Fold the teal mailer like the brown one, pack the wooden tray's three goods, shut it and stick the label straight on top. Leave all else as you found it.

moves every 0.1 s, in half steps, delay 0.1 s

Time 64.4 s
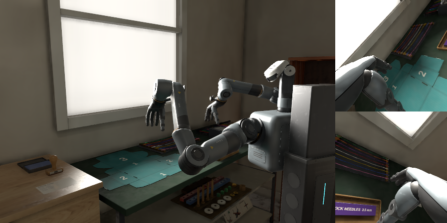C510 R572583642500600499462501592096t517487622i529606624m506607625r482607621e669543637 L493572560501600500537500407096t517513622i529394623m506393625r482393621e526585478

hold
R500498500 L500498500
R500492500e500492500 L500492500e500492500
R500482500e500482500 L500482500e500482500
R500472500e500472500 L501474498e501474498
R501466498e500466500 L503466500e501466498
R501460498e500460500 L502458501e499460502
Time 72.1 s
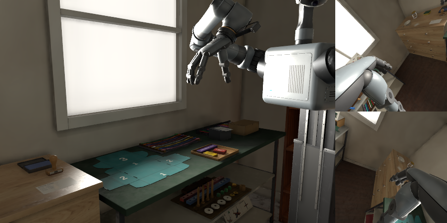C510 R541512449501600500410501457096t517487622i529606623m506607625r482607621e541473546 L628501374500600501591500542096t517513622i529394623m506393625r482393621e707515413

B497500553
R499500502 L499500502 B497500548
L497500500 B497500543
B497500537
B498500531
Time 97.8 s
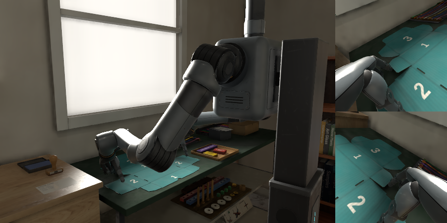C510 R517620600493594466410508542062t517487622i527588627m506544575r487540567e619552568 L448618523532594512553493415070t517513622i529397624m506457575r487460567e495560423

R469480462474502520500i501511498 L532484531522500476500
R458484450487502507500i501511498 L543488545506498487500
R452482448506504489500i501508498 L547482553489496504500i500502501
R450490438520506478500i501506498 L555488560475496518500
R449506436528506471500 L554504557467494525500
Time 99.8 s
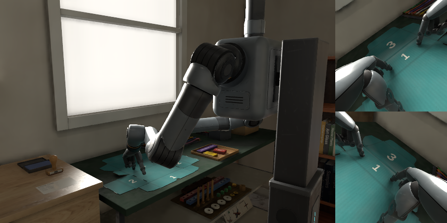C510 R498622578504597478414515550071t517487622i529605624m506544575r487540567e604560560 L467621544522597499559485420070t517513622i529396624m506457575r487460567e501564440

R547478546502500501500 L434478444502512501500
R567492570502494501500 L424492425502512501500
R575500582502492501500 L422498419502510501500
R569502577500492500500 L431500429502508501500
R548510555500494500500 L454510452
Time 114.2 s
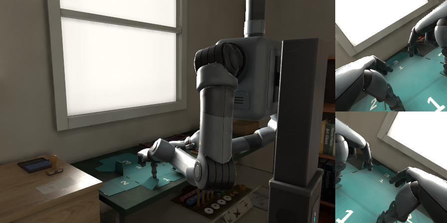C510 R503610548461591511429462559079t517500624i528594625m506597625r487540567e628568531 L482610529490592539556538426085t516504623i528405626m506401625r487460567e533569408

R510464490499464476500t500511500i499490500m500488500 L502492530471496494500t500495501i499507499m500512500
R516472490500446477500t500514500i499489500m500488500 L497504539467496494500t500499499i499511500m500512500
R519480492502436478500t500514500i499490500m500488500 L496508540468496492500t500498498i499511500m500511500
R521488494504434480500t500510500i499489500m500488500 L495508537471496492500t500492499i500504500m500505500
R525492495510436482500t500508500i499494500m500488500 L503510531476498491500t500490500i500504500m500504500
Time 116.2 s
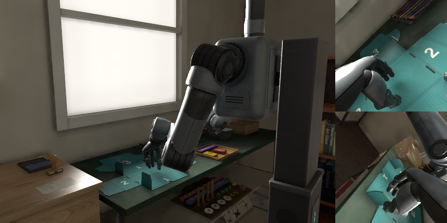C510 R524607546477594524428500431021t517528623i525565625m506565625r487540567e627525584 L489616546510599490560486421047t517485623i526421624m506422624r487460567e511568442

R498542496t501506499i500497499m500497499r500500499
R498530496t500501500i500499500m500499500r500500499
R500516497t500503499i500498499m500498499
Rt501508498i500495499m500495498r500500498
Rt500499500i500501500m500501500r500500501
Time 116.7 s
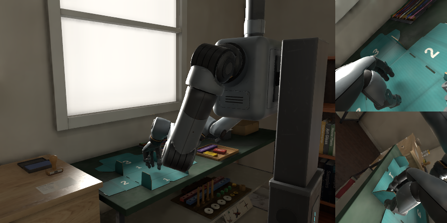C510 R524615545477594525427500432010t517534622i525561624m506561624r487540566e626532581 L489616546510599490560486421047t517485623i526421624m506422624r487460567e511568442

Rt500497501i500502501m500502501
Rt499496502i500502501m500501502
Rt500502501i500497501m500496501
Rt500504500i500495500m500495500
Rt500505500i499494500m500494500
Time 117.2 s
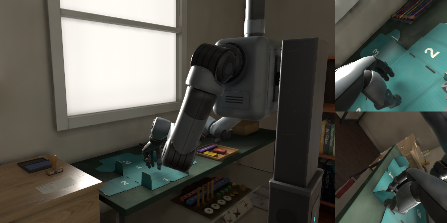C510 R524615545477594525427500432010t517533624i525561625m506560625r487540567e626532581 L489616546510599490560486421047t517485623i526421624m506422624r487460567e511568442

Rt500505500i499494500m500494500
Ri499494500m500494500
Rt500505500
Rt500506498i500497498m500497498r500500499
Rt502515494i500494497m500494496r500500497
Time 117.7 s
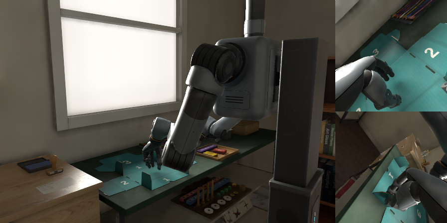C510 R524615545477594525427500432000t517537624i524554625m506553626r487540567e626532581 L489616546510599490560486421047t517485623i526421624m506422624r487460567e511568442

Rt503521491i499490496m500490494
Ri499490496r500500497
Ri499489496r500500497 L500500500
R503500505r500500497 L505502504500498500500
R508500512500498500500r500500497 L511502509e492498507
R516500518500496500500 L517502514500496500500e482494509
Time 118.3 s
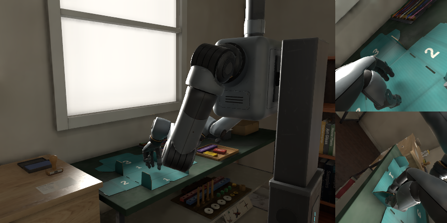C510 R524615546477594525427500432000t517539623i524553625m506553625r487540562e626532581 L489616546510599490561486422047t517485623i526421624m506422624r487460567e511568442

R521500525500494500500r500500497 L520502516e480490512
R523500526500494500500 L523502519500496500500e480490515
R523500526500494500500 L523504519500494500500e490492518
R521498522r500501499 L520504516e496496517
R516500518500498500500 L517502514502496501500e496496512
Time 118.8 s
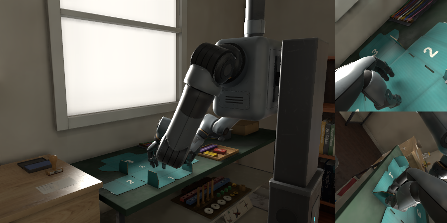C510 R530615552476594523431500428000t517539623i524553625m506553625r487540558e628524584 L494617551511599490564486424047t517485623i526421624m506422624r487460567e507566446

R508500509500498500500 L509500508
Rr500501499 L503498503500500500500
L500500500
hold
hold
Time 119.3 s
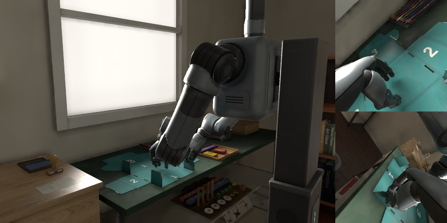C510 R532615554475594523432500427000t517539623i524553625m506553625r487542557e629521585 L497618553510599490565486425047t517485623i526421624m506422624r487460567e507565448

hold
hold
L501498498
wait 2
L500508500
L500516500
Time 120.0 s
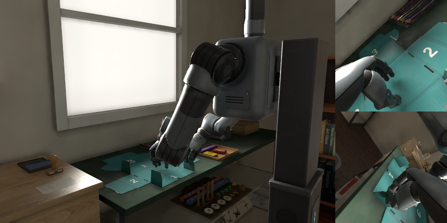C510 R532615554475594523432500427000t517539623i524553625m506553625r487542557e629521585 L497617552510599491565486425047t517485623i526421624m506422624r487460567e507565448

L500526500e489496501
L500530500e479490501
L500526500e486492501
L503528497
Li500496501m500497501
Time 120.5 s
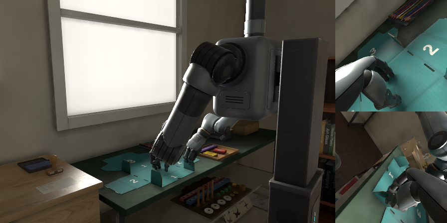C510 R532615554475594523432500427000t517539623i524553625m506553625r487542557e629521585 L496622553509599492565488425045t517485623i526425624m506424624r487460567e504564448

R500500503500500500500
Li501494502m500495502
Li501493502
L502526494i501492502m500494502
L504530495m500493502
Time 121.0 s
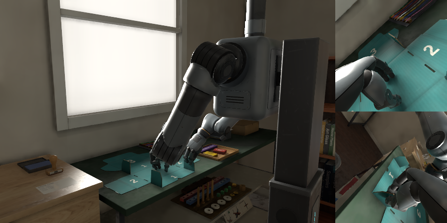C510 R532615554475594523432500427000t517539623i524553625m506553625r487542557e629521585 L496622553509599493565489425045t517485623i526425624m506424624r487460567e504564448

L504534495i501491501
Li501490501m500492502
Li501488501
R499498502 Lm500491502
Li501487501
R497498503498500499500 Li501486501m500490502
R491492508493500492500 Li501486501
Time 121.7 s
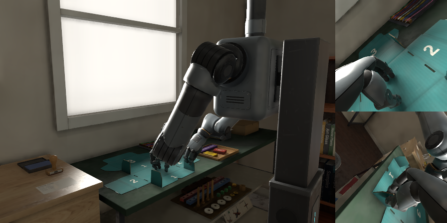C510 R532615554475594524432500427000t517539623i524553625m506553625r487542557e629521585 L496622553508599494566490425045t517485623i526425624m506423624r487460567e504564448

R483486515486500486500 Li501485501m500490502
R477482522481500482500 Li501485501
R472482529481500479500e419428533 Li501484501m500490502
R470484530484500479500e419432524 L501534496m500491503
R472486529484500482500e430456513
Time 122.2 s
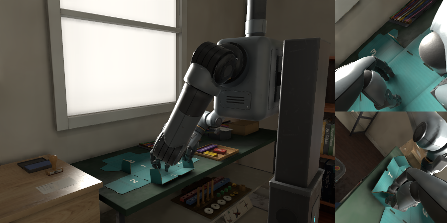C510 R529613557488599512432500427000t517539623i524553625m506554625r487542557e615509591 L497622553508600494565490425048t517486623i526421624m506420624r487460567e504564448

R471486526484500482500e449480505
R468488523481500479500
R462496531476500475500 Li501492500m500497502
R455502536473502473500 Lm500498502
R453512536473502470500t503520492i499492497m500488494r500501500 Li500496500m500501502
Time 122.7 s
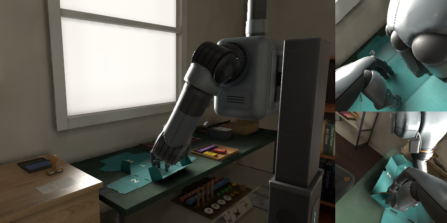C510 R524611562508600494432501427000t517539623i524552624m506554625r487542557e601507593 L497621554507600495565491425054t517486623i527415625m506415625r487460567e504564448

R457524537473500470500 Li500498500m500502502
R464534532476500475500 Li500499500m500504502
R473542527484502482500i499492496m500486492 Li500501500m500505502
R484544520492502491500 Li500502500m500505502
R493540512498500496500i499491496m500487493 Li500502500m500506502
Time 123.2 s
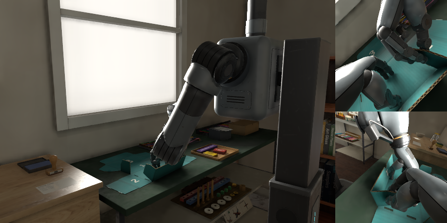C510 R515614569530591473432500426000t516540623i524552624m506556626r486543557e583519587 L497621554507600495565492424053t517486623i527416625m506416625r487460567e504564448

R501532506 Li500502500m500506502
Lt500497500m500503501
Lt501489499i500505500m500507499r500500498
Lt501484497i499508499m500509498r500500497
Lt501488498
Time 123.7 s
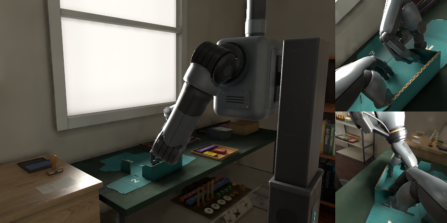C510 R513617571531591472432500426000t515540623i524551624m506556626r486543557e580522585 L496622554507600495565491424042t517478623i527417625m506422624r487460566e504564448

Lt499510501i500505500m500497501r500500502
hold
L503530487i499507501r500500502
L503506487t500507501
L502474488t500506501i499509501m500496501
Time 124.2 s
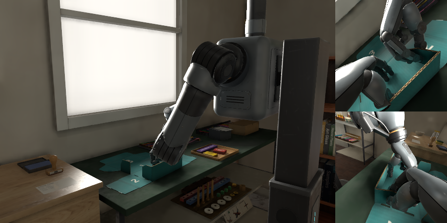C510 R513617570531591472432500426000t515540623i524551624m506556626r486543557e580522585 L497622554508600495565491425045t516482623i527416624m506424624r487460567e504564448

L505442494486498489500t500506500i499508500m500498500
L511422496480496481500i500501500m500500499e483484530
L521432494467492471500i500497500m500501500e467470550
Re498502499 L526454493461490463500e458456561
L519504495470492473500t501500500i500497500e475468544
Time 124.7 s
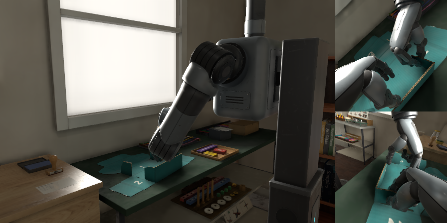C510 R514617570531591472432500426000t515540623i524552624m506556626r486543557e580522585 L501607550526594476564465432049t517487624i526423625m506421625r487460567e498558456

L507558498486498489500t500498500
L500576500
L499564502
L496550502t500497500
L495538503t502492501
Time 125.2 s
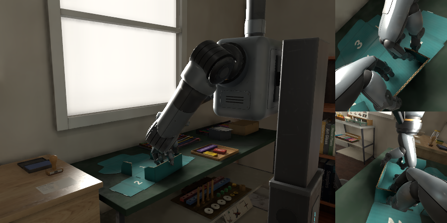C510 R514617571531591472432500426000t515540623i524552624m506556626r486543557e580522585 L503618550534588467562453437054t515492623i526421625m506421625r487460567e499558459

L497528503t504490501
Lt506487501i500495501m500496501
L502526501t506484501i501494501
Lt507482501i501493501m500494501
Rt505515494i499493497m500489494 Lt508480500i501492501m500493501
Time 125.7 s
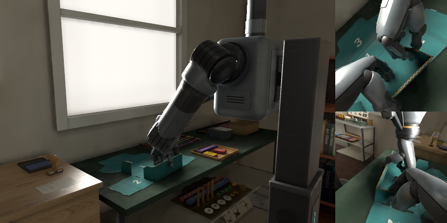C510 R513617570531591472432500426000t514540623i524551624m506557627r486543557e579522585 L502620550534589470562455436053t513495623i526426624m506425624r487460567e499558459

R507508501498502499500t502506498i500497499m500496498 Lt508478500i501491501
R507502501t500499500i500501500m500501500 Lt509478500i501490501m500492501
R506500502m500501500 Lt509477499i501490501
R503498505t501499500i500502500m500501500 Lt509477499i501489501m500492501
R501500506t501498500i500503500m500502499 Lt508478499
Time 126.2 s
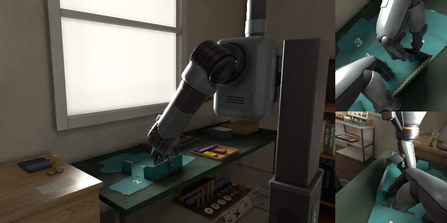C510 R515616570531591472432500427002t513537623i524552624m506559627r486543557e581521586 L502619550533590471562456435050t516488623i526423624m506422624r487460567e499558458

R495502506t502495500i501507500m500505499r500500501 L496528499t508479499
R482504519505496504500t503488500i501512500m500510498r500499505 L496530499i501491501
R468502536510492510500t503486501i501513501m500509499
R456502552513490516500t502492501r500499505 Lm500497502
R445504558516490518500t501498500r500499505e467502486
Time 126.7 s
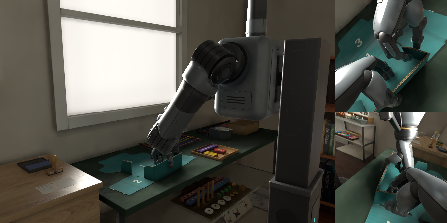C510 R512615573528593476434501425022t516527623i525564624m506567625r487542561e580521586 L503619550533590471562456434047t518484624i526421625m506419624r487460567e499558458

R445502556515494517500i500502500r500499504e464500487 Lt506484499m500498502
R448502551511498514500m500499500r500499503e469502485
R449504546510500513500m500499499e467506481 Lt505484498m500498501
R449504544510500513500 Li501492500m500498501
R452502541510500510500 Lm500499501
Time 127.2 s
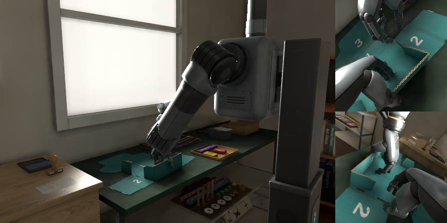C510 R497615587512599490437500422027t517525623i525569625m506569625r487540566e568523580 L503619550533590471562457434047t518484624i526421625m506420625r487460567e499559458

R458502536508500509500 Lt505485499
R467504528505500507500
R476506520505500504500 Lt504486499m500499501
R484506513
Lm500499501
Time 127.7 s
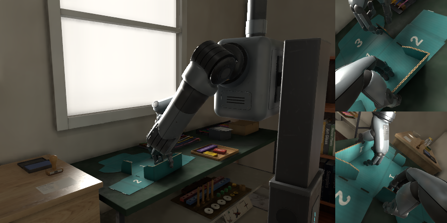C510 R488614593506600496437501422027t517525623i525569625m506568624r487540566e560524574 L503619550533590471562457434047t518484623i526421624m506420625r487460567e499559458

Lt504486499
Lm500499501
hold
Li501492501m500499501
R490504510499498502500t500504500i500495500m500496500
R486504511499494502500 Lt504487500m500499501
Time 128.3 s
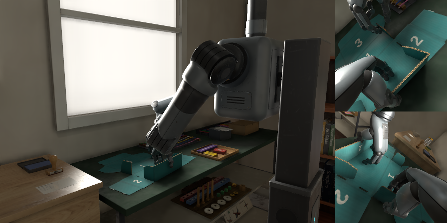C510 R488614594505600496438500422026t517526623i525568625m506568624r487540566e559524573 L503619550533590471562457435047t517484623i526421625m506421625r487460567e499559458

R495512503498494499500i499495500m500496500
R501516498t500503500i499495500m500496500e487512481
Rt500503500i499495500m500496500e497506495
Rt500503500i499494500m500496500
Rt500503500i499494499m500495500 Lt504484499
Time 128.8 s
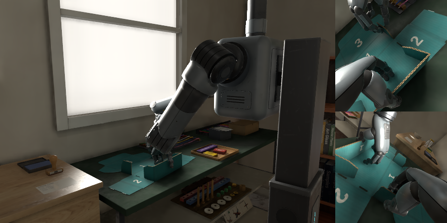C510 R488615593505600496440500420014t517531623i525560625m506562624r487540566e554526567 L502619551533590471562456435048t517487624i526422625m506421625r487460567e499558458

R493506505498500499500t500503500i499494499m500496500
Rt500503500i499495500m500495500
Rt500504500i500496500m500495500 Lm500498500
Rt500504500m500495500 Li501491501
Rt500504500i500498500m500496500 Lt505484499
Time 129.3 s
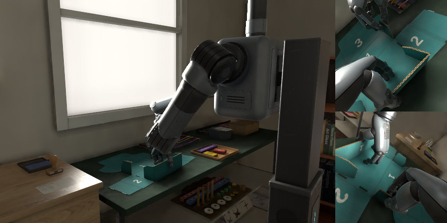C510 R488615593505600496440500420001t517535623i524553625m506554625r487540566e554525567 L502619551533590471562456435048t516486624i526422625m506421625r487460567e499558458

Rt500503499i500498499m500499499 Lt505484498
Rt501510496i499494497m500496497r500500498 Li501490500m500499500
Rt502518493i499490496m500493495r500500497
Rt502519493i499490496m500492496
Ri499489496m500492496r500500497
Rr500500497
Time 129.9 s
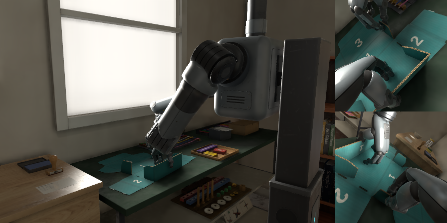C510 R488615593505600496440500420000t516538623i524552624m506553624r487540563e554525567 L503619550533590471562457435047t517484623i526422624m506421624r487460567e499558458

R492504509500500500500 Lt504486499
R482492516507496508500t503518493r500500497e534494538
R496494505507494511500e576480577 Lt504487500
R523496488507496511500
R538494479508500512500r500501498 Lt501490500i501492501m500501500
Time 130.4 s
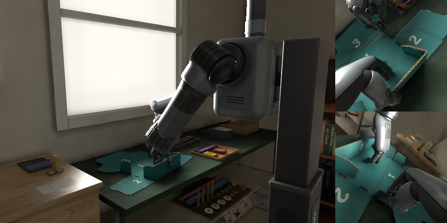C510 R486614594501600500442500419000t517538623i524552625m506553624r487540559e561524574 L502619551533590471563457435045t519482623i527420624m506420625r487460567e499558458

R543496476512500517500 Lt501490500
R544500474512500520500 Li501493502
R545508473512500520500r500501499 Lt501491499
R545514473513500519500 L503532493t501491499
R544522474513500519500 Lt500491499
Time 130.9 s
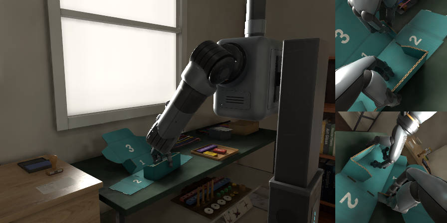C510 R495611588483598512442500418000t515537623i524551625m506552623r487542557e587516589 L502619551533590472563457435046t518484624i527420625m506421625r487460567e499558458

R540528476513500519500 Li501493500
R536534478510500516500t506519492m500493497r500501499 L503532490
R529536483507500513500e519496502 Lt500492500
R526536487
R519534492500500500500 Lt500493500
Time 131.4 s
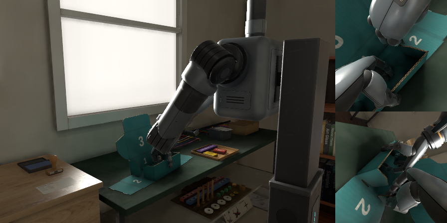C510 R503616582466591524442500418000t515537623i524551624m506552623r486543556e598513592 L502619551532590472563457435046t517483624i527420625m506421625r487460567e499558459

R515530494 Lt500493500
Lt500494499i501494501
Rt507519493m500494498 Li500495501
hold
Rt506515494i499492496m500495498
R506508502t502506498i500497498m500498499 Lt500495500
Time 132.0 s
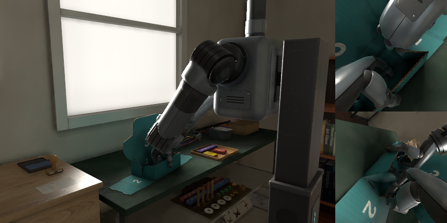C510 R505618580465590525442500418000t515537623i524551624m506552623r486543556e598514591 L502619551532590471563457436046t517484623i526421625m506421625r487460567e499558459

R506500502t500499500i500501500m500500499
R504494501t500499500i500501500m500501500
R503490500t500499500i500502501m500501500
R496468505t500498500i500503500m500502500 Lt501494500
R490444512t500495500i501506500m500505500r500499501
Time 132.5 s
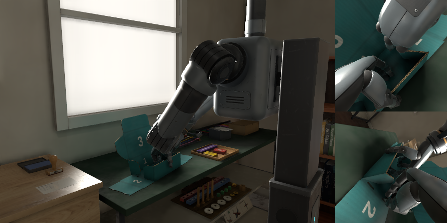C510 R506616580466591524442500418001t515535623i524552624m506554623r486543556e599512592 L501619552532590471563457436047t517485624i526421625m506421625r487460567e499558459

R489442520497504497500t501489501i501514500m500512501r500499505
R493454525491510495500t502485500i502516500m500517501r500497506
R496460533479518491500t502482500i502519500m500519501r500498507
R501466540469528485500t501481500i502520500m500519501r500499505e507494501 Li501494500
R502468545460538480500t500481500i502520500m500519500r500500504e502492501
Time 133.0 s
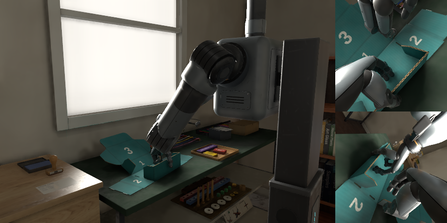C510 R504602585471594520436496423034t516520623i526570624m506571624r487540562e603505593 L501619552532590471563457435048t517485624i526421625m506421625r487460567e499558459

R503472547452544477500t500481500i502519500m500518500e497498500
R505478551448550476500t500483500i501516500m500518500r500500502e496504499
R505484551446552474500t500485498i502516499m500518500e487506500
R505492545449550474500
R503496538453546475500i501506499 Li500495502
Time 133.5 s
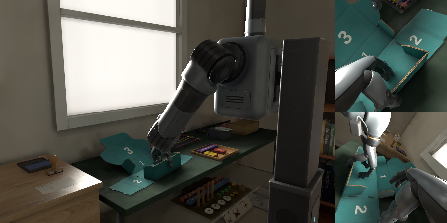C510 R507595596493598484409487461093t516491623i528600625m506601625r487540567e602505593 L502619551532590471563457436048t517485624i527421624m506421625r487460567e499558459

R499502533456546478500
R499508530459548477500
R500510528459550474500
R501514527459550472500e490516497
R500516526459552472500e495520496
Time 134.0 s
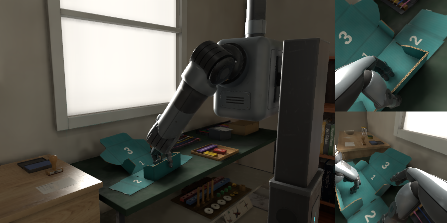C510 R508594603499584446400504508096t516488622i529605624m506607625r487540567e598508593 L501619552532590471563457435047t517485624i526421625m506421625r487460567e499558459

R500520523459550472500e494522495
R500520523459548474500e494524495
R499522520461544476500e492524494
R499522517465536482500e493526492
R499524514469530488500e492532491 Lt500494499
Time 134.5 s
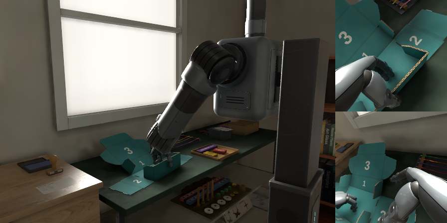C510 R508597607487560421418538543096t516488622i529605624m506607625r487540567e596514591 L501619552532590472563457435048t517485624i526421625m506421625r487460567e499558459

R496530512474522494500e486540486
R490536510479516501500e475550480
R485544506485510506500e467554474
R483546502489508507500 Li501494500
R487532497493506505500
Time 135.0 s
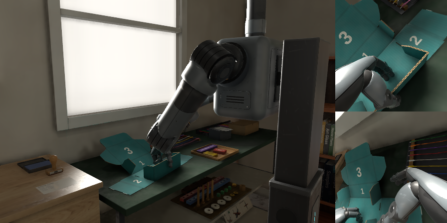C510 R506606609472541413428552547096t516488622i529605624m506607625r487540567e588528585 L501619552532590472563457435047t517485623i526422625m506421625r487460567e499558459

Lt501495500
R497504503
hold
hold
Lt501494501
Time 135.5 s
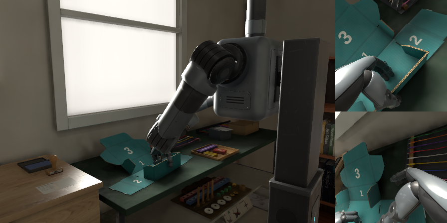C510 R505608609469539413429551548096t516488622i529605624m506607625r487540567e587529584 L501619552532590471563457436047t517485623i526421624m506422625r487460567e499558459

Li501494502m500499500
R496504505
hold
R496506505
hold
hold
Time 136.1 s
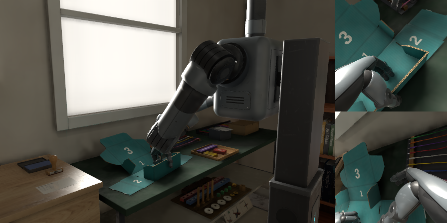C510 R505609609470539413429551548096t516488622i529605624m506607625r487540567e585530584 L501619552532590472563457435048t517486624i526421625m506421625r487460567e499558459

Lt501493499
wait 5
Li501494500
hold
hold
hold
Lt500495500
hold
Lm500501500
hold
Li500494502
hold
hold
Lm500499500
hold
hold
hold
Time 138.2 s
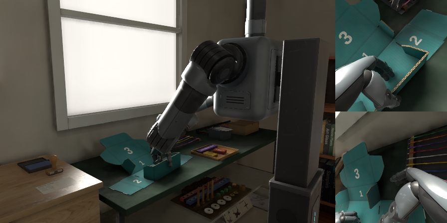C510 R505609609470539413429551548096t516488622i529605624m506607625r487540567e586530584 L501619552532590472563457435048t517485623i526421625m506421624r487460567e499558459

hold
hold
hold
Li501493500
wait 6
Lt501494500
Lm500501500
hold
Li501494501
Lt501494501i501494502
Lm500499500
hold
Lt501493500
hold
hold
Lt501492499
hold
Li501494500
hold
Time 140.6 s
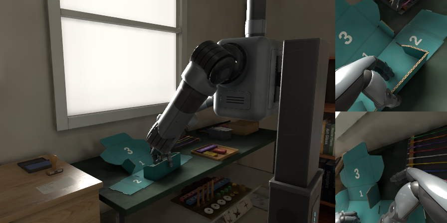C510 R505609609470539413429551548096t516488622i529605624m506607625r487540567e586530584 L502619551532590472563457435047t517485624i526421625m506421624r487460567e499558459

hold
Lt501494499
hold
hold
hold
Lt501495500
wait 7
Lt500495501i501494502
hold
hold
hold
Rt501498500i500504499m500503500r500494499
Rt501488496 Li501493500
Rt502484493r500495500 Lt501493499
